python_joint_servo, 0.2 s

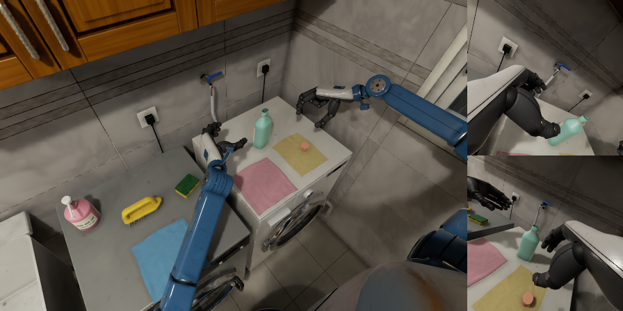R joints -21 78 21 94 117 -45 -32, 663 -626 218, 21 33 -92, 91 28 31, 74, tips 22 19 177, 34 114 178, 9 114 177, -14 57 94, -30 55 85. L joints 33 0 -49 97 -5 -47 107, 773 -288 229, 30 -89 -33, -95 -31 -3, 106, tips 21 -3 176, 30 -130 178, 6 -130 178, -18 -131 173, -40 -133 153. Torso joints 455. Camera 210 100 949, 51 -36 -78, -59 -81 0
right.servo_j([-0.364, 1.354, 0.371, 1.633, 2.036, -0.791, -0.553])
right.gripper.move(0.074)
right.move_thumb(0.022, 0.019, 0.177)
right.move_index(0.034, 0.114, 0.178)
right.move_middle(0.009, 0.114, 0.177)
right.move_ring(-0.014, 0.057, 0.094)
right.move_little(-0.030, 0.055, 0.085)
left.servo_j([0.572, 0.006, -0.854, 1.692, -0.094, -0.818, 1.865])
left.gripper.move(0.106)
left.move_thumb(0.021, -0.003, 0.176)
left.move_index(0.030, -0.130, 0.178)
left.move_middle(0.006, -0.130, 0.178)
left.move_ring(-0.018, -0.131, 0.173)
left.move_little(-0.040, -0.133, 0.153)
torso.move(0.455)

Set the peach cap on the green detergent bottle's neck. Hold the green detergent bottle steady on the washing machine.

right.servo_j([-0.315, 1.429, 0.244, 1.596, 2.112, -0.791, -0.662])
right.move_thumb(0.022, 0.018, 0.177)
right.move_index(0.034, 0.113, 0.178)
right.move_middle(0.009, 0.114, 0.178)
right.move_ring(-0.015, 0.057, 0.094)
right.move_little(-0.029, 0.055, 0.085)
left.servo_j([0.592, -0.011, -0.884, 1.654, -0.105, -0.815, 1.888])
left.move_middle(0.006, -0.131, 0.178)
left.move_ring(-0.018, -0.130, 0.173)
left.move_little(-0.039, -0.134, 0.153)
